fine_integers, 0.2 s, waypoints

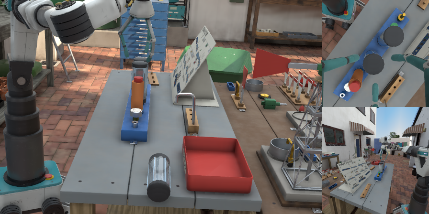R 395 -358 231, 6 15 -99, 96 -28 2, 82, tips 0 -48 199, 41 24 199, -41 24 199. Base. Camera -129 -1680 574, 40 85 -36, 91 -40 6
39548,-35765,23095,-24423,-18311,-2164,8188,0,-4758,19924,4065,2379,19926,-4103,2363,19937,0,0,0

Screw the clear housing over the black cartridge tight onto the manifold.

39540,-35743,22018,-22676,-21605,-197,8244,0,-4819,19887,4050,2401,19923,-4100,2353,19943,5,10,2
